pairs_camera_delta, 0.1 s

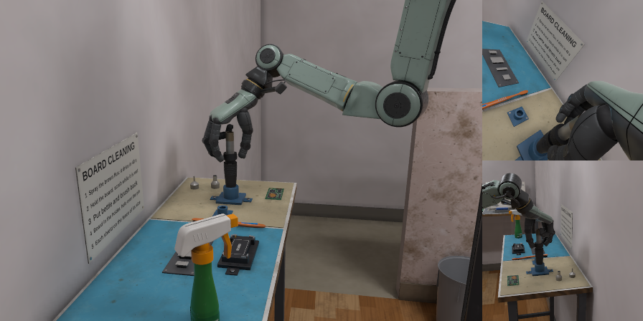R -28 -19 1154, 3 96 29, -96 11 -26, 41, tips 19 26 149, 30 86 150, 9 87 150, -14 48 79. Camera 457, -2 -95 -30

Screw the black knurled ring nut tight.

position x=+0 y=+0 z=+1 rotation rx=-0.5 ry=-17.0 rz=-5.5 grip=+1 thumb thumb_x=+0 thumb_y=+0 thumb_z=+0 index index_x=+0 index_y=+0 index_z=+0 middle middle_x=+0 middle_y=+1 middle_z=+0 ring ring_x=+0 ring_y=+0 ring_z=+0
